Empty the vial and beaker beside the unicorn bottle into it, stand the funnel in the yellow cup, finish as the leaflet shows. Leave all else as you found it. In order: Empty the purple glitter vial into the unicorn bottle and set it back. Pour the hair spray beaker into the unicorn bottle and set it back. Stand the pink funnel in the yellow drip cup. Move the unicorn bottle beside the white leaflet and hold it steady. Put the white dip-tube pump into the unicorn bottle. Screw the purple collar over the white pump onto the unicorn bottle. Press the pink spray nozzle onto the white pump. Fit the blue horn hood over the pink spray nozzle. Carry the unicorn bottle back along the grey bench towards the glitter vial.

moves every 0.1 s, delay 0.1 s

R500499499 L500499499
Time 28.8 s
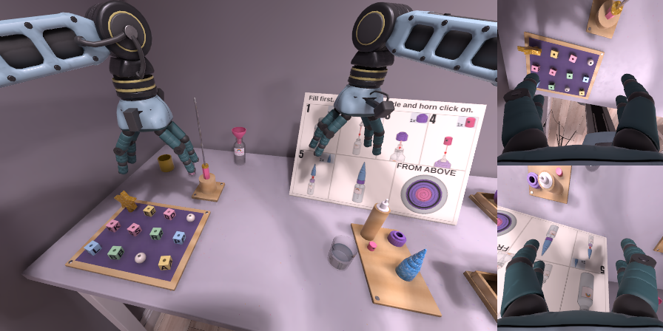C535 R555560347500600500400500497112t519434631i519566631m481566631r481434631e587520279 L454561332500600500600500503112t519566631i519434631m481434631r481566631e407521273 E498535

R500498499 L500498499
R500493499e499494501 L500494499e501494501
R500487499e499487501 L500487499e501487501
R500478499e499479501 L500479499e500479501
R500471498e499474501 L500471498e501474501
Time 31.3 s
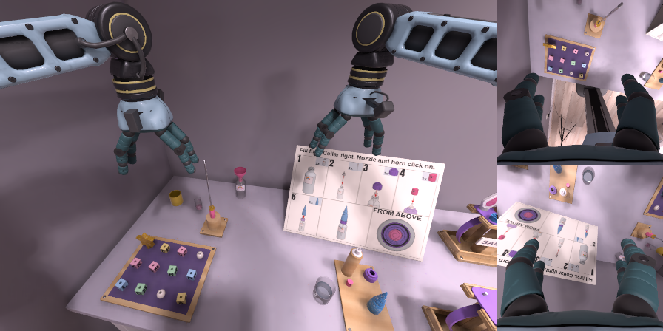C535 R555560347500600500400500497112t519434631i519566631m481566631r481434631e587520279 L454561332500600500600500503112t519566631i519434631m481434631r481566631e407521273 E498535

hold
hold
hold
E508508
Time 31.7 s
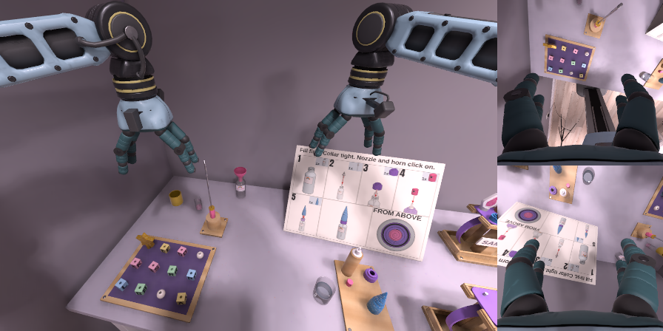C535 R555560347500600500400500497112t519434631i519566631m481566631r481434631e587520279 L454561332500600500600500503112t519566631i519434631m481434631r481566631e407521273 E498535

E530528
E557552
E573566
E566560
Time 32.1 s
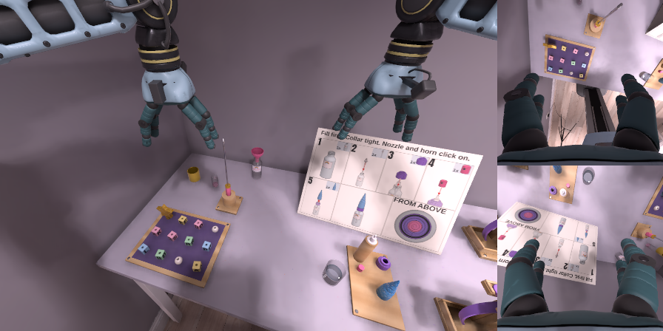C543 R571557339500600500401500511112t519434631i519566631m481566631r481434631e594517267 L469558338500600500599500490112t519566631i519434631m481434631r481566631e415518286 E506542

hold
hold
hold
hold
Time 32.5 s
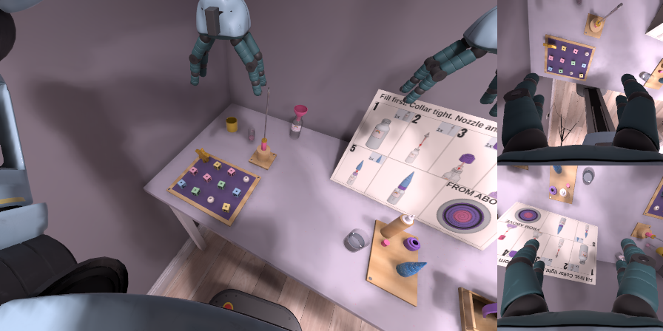C552 R590553325500600500404500529112t519434631i519566631m481566631r481434631e599514251 L490554343500600500596500471112t519566631i519434631m481434631r481566631e427514302 E517552

hold
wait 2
B501500498
B504498488
B510494473
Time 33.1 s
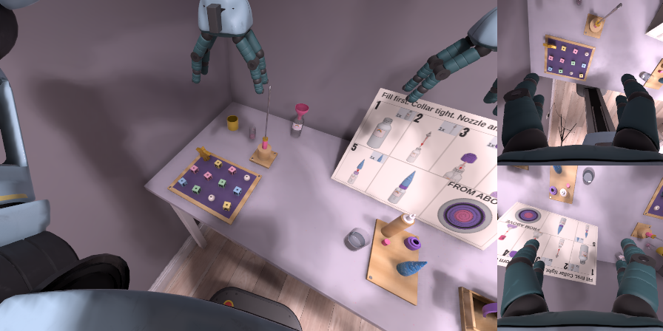C552 R590553325500600500404500529112t519434631i519566631m481566631r481434631e600514251 L490554343500600500596500471112t519566631i519434631m481434631r481566631e427514302 E517552

B516491457
B521488445
B525486435
B527484429
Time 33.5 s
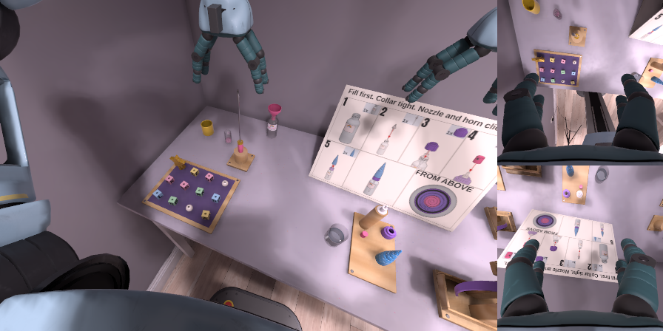C552 R590553325500600500404500529112t519434631i519566631m481566631r481434631e598514252 L490554343500600500596500471112t519566631i519434631m481434631r481566631e425514299 E517552

B527484427
B526484429
B524485435
B521488445
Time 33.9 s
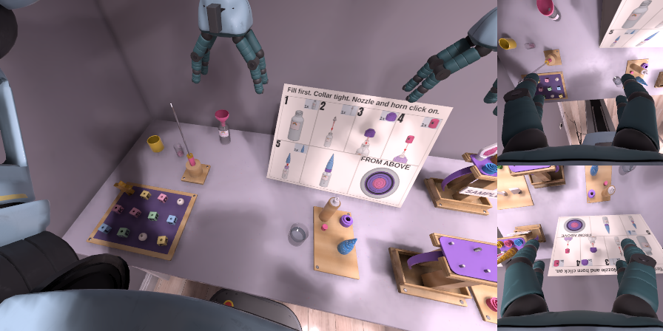C552 R590553325500600500404500529112t519434631i519566631m481566631r481434631e597514251 L490554343500600500596500471112t519566631i519434631m481434631r481566631e424514299 E517552

B516491458
B510494472
hold
hold
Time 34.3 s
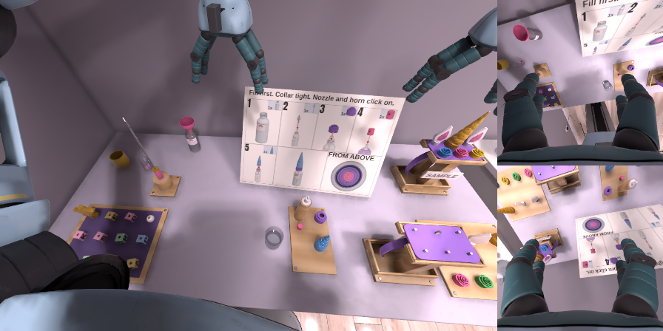C553 R590553325499600500404500529112t519434631i519566631m481566631r481434631e598514250 L490554343500600500596500471112t519566631i519434631m481434631r481566631e425514301 E517552

hold
hold
hold
hold
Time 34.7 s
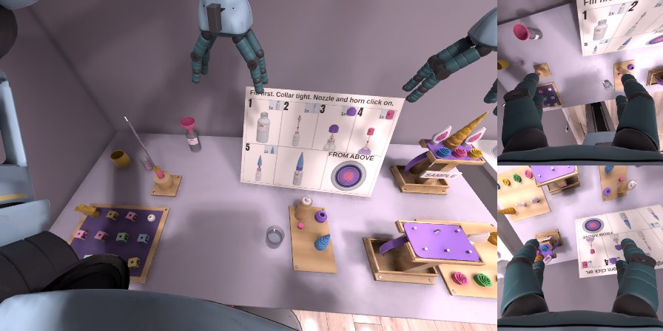C552 R590553325500600500404500529112t519434631i519566631m481566631r481434631e600514251 L490554343500600500596500471112t519566631i519434631m481434631r481566631e427514302 E517552

hold
hold
hold
hold
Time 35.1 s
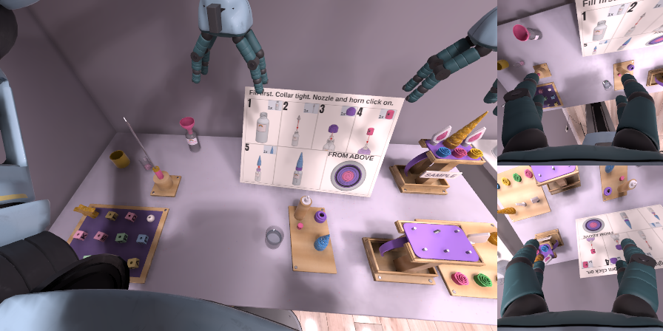C552 R590553325500600500404500529112t519434631i519566631m481566631r481434631e600514250 L490554343500600500596500471112t519566631i519434631m481434631r481566631e427514302 E517552

hold
L490510505498504496500t500494500i500506500m500506500r500494500
L478521512495508491500t500488500i500512500m500512500r500488500
L461536520493512485500t500488500i500512500m500512500r500488500
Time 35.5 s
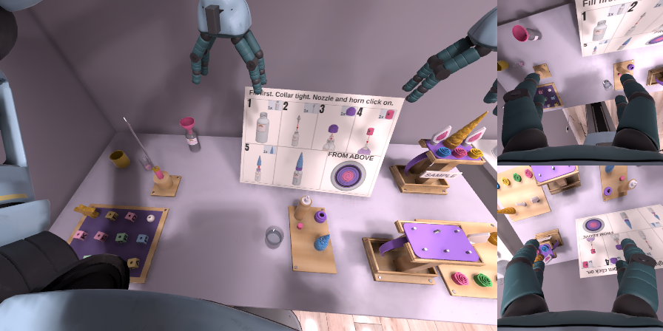C552 R590553325500600500404500529112t519434631i519566631m481566631r481434631e599514251 L489555344501600499595498469110t519563631i519437631m481437631r481563631e426514302 E517552

L449547526492515480500t500489500i500511500m500511500r500489500
L441555528493516478500t500489500i500511500m500511500r500489500
L437559528494516477500t500489500i500511500m500511500r500489500
L435560525497515477500t500489500i500511500m500511500r500489500e457546490
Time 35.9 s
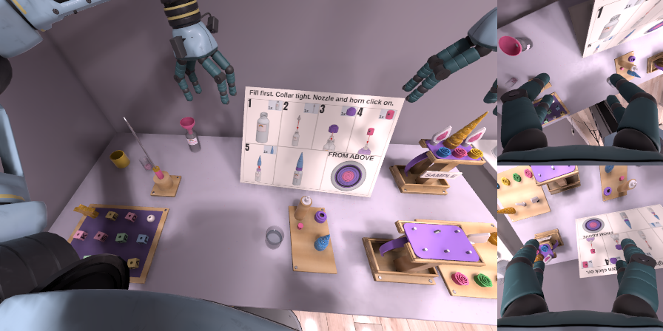C552 R590553325500600500404500529112t519434631i519566631m481566631r481434631e600514250 L475570351521597489587476456081t519548631i519451631m481451631r481549631e413526303 E517552

L434560523499514478500t500489500i500511500m500511500r500489500e464542488
L433560519502513479500t500489500i500511500m500511500r500489500e469538486
L432561516505511481500t500495500i500510500m500510500r500490500e474534486
L431560513508509483500t500495500i500505500m500505500r500495500
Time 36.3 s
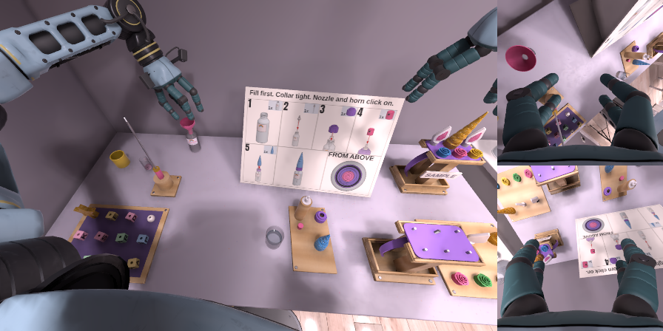C552 R590553325500600500404500529112t519434631i519566631m481566631r481434631e600514250 L455588359541589482571456445055t519534631i519463632m481463632r481537631e400541300 E517552

L430559509511506484500t500499500i500501500m500501500r500499500
L428557502514503487500t500490499i500512498m500512498r500488498
L427554495519499490500t500499499i500502499m500502499r500498499
L426549483525493495500t500491498i500514497m500514497r500486497
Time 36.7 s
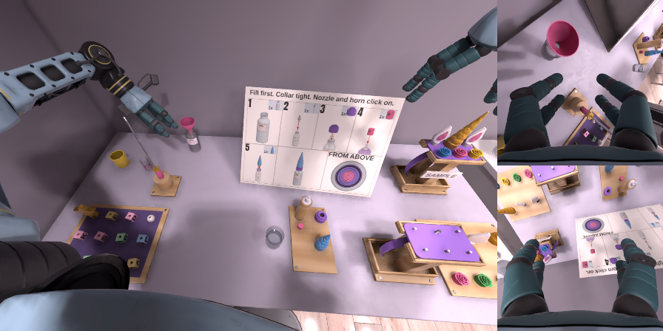C552 R590553325500600500404500529112t519434631i519566631m481566631r481434631e600514250 L434606362556582488559451435041t519528631i519471631m481471631r481529631e392550294 E517552

L427542471531487500500t500503500i500497500m500497500r500503500
L434533458535480505500
L444523450537476509500t500505501e473527377
L459513451535476510500
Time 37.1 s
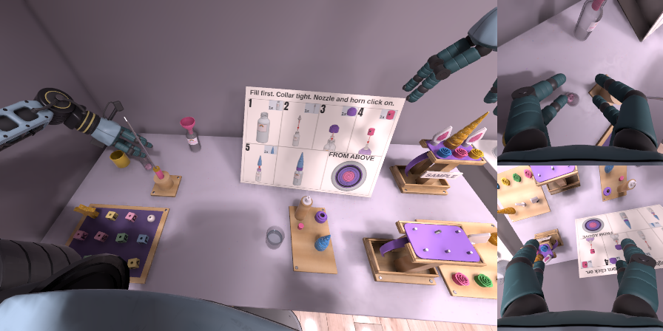C552 R590553325500600500404500529112t519434631i519566631m481566631r481434631e600514250 L412620354555580523568473432042t519529631i519471630m481471630r481529630e380558272 E517552

L473507459529479509500
L487503473519486506500
L495501486510492503500
L498500494
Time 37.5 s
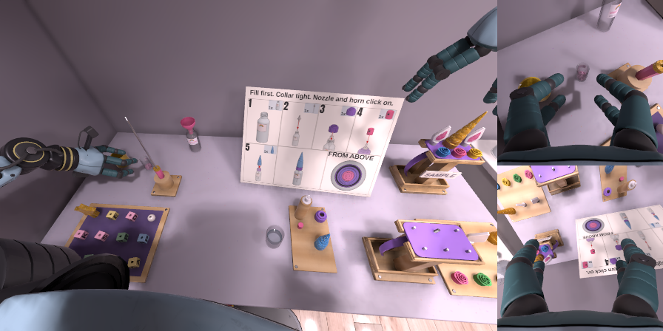C552 R590553326500600500404500529112t519434631i519566631m481566631r481434631e600514252 L402623344539573556583499444045t519531631i519469631m481469631r481531631e377564241 E517552

hold
L500499498
hold
L502500499
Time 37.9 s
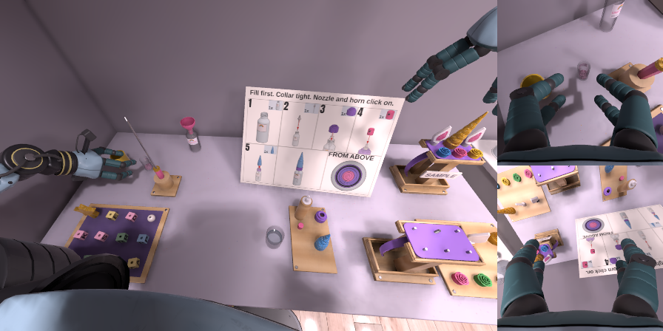C552 R590553325500600500404500529112t519434631i519566631m481566631r481434631e600514251 L402623343538572558584500445045t519531631i519469631m481469631r481531631e378564237 E517552

L507507503501500500500
L513516507
L516524511
L516528515
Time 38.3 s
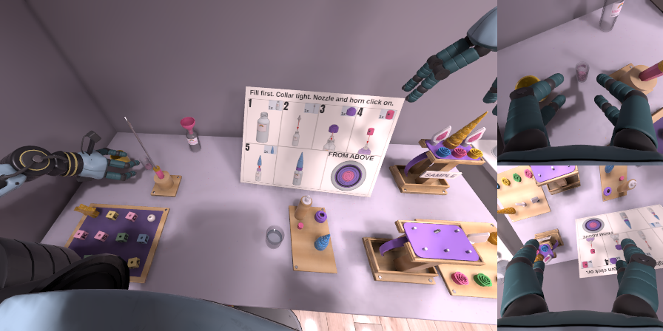C552 R590553326500600500404500529112t519434631i519566631m481566631r481434631e600514251 L404626344538572558584500445045t519531631i519469631m481469631r481531631e378564239 E517552

L513528515
L511525514500500500500
L507517509e500505519
Le500503510
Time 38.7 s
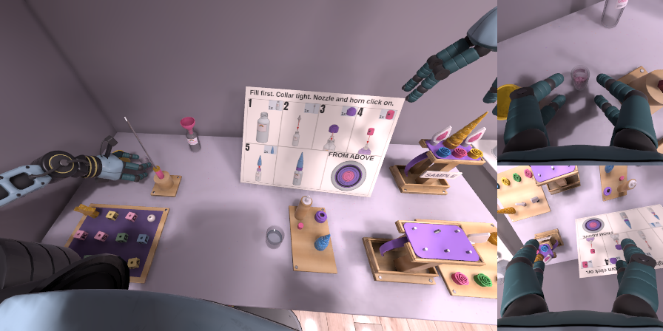C552 R590553325500600500404500529112t519434631i519566631m481566631r481434631e600514251 L408635349538572558583500445045t519531631i519469631m481469631r481531631e377563247 E517552

hold
Lt500494500i500505500m500505500r500495500
Lt500488500i500511500m500511500r500489500
Lt500488500i500511500m500511500r500489500
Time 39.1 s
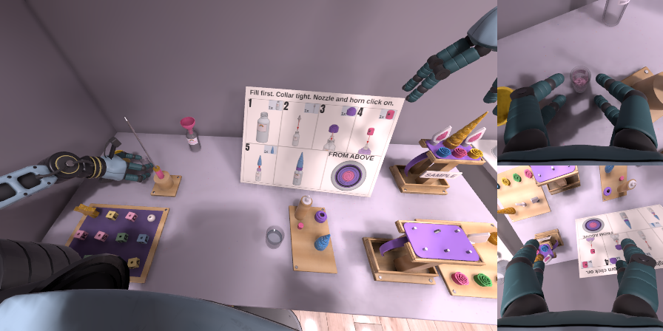C552 R590553325500600500404500529112t519434631i519566631m481566631r481434631e600514251 L409636350538572558584500445040t519528631i519471631m481471631r481529631e377564249 E517552

Lt500489500i500511500m500511500r500489500
Lt500495500i500504500m500504500r500496500
Lt500501500i500499500m500504500r500496500
Lt500498499i500502499m500500501r500500501
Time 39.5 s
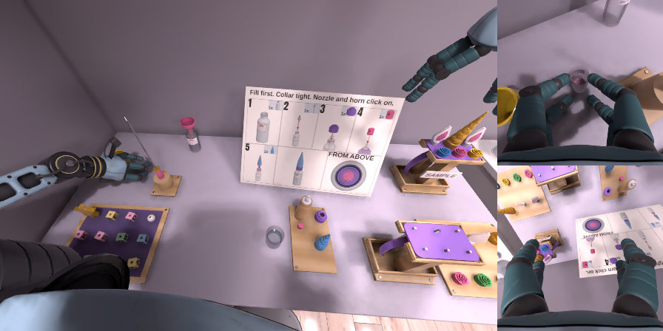C552 R590553325500600500404500529112t519434631i519566631m481566631r481434631e600514251 L409636350538572558584500445023t519518632i519479631m481482631r481518631e377564249 E517552

Lt500494498i500507498m500505499r500495499
Lt500491498i500513497m500509497r500491497
Lt500490496i500515495m500512495r500488495
Lt500491497i500515495
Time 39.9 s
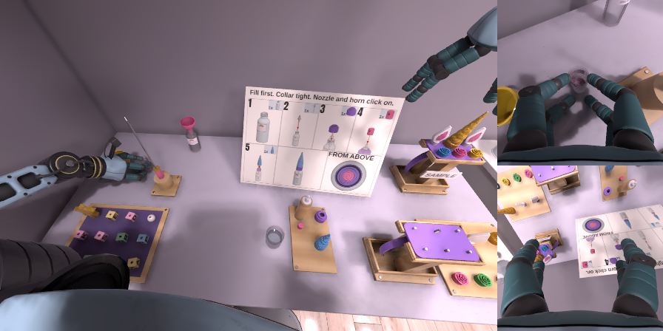C552 R590553325500600500404500529112t519434631i519566631m481566631r481434631e600514251 L409636350538572558584500445021t519517631i519480631m481488629r481513629e377564249 E517552

Lt500490497i500515495
Lt500491497m500502499r500498499
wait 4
L501498498
L502498498
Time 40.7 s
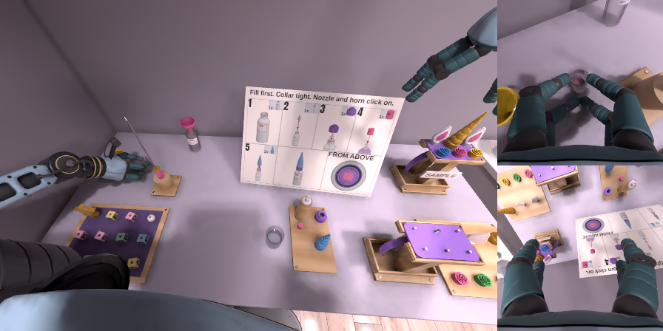C552 R590553325500600500404500529112t519434631i519566631m481566631r481434631e600514251 L409636350538572558584500445020t519516631i519480631m481493627r481507627e377564249 E517552

hold
hold
hold
L501489501499500500500
L503479505496500500500
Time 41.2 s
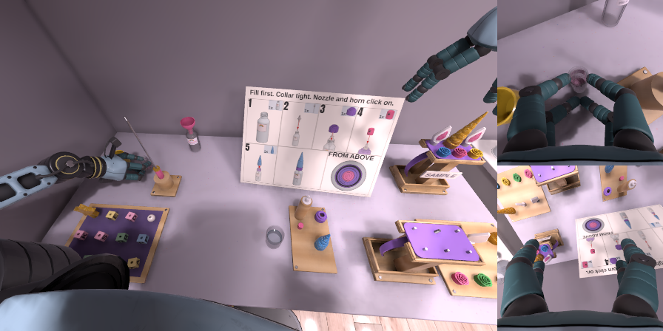C552 R590553325500600500404500529112t519434631i519566631m481566631r481434631e600514251 L409636350538572558584500445020t519516631i519480631m481493627r481507627e377564249 E517552

L509476517486500499500
L518477531475499499500
L529477543462494499500
L539472548453488499500
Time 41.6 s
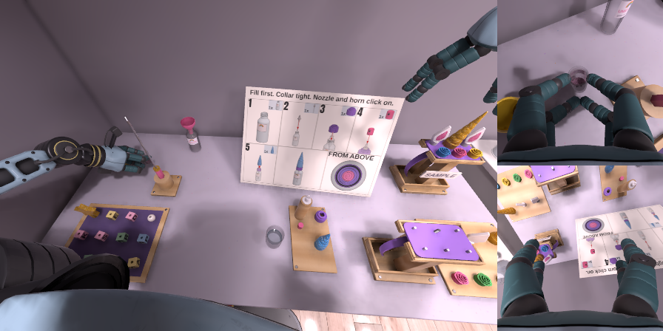C552 R590553326500600500404500529112t519434631i519566631m481566631r481434631e600514251 L411630354539578550583493445020t519516631i519480631m481493627r481507627e377561256 E517552

L547462540450478497500
L550452528452468495500e544477582
L550444513457459492500e536478556
L548441503463453489500e524480532
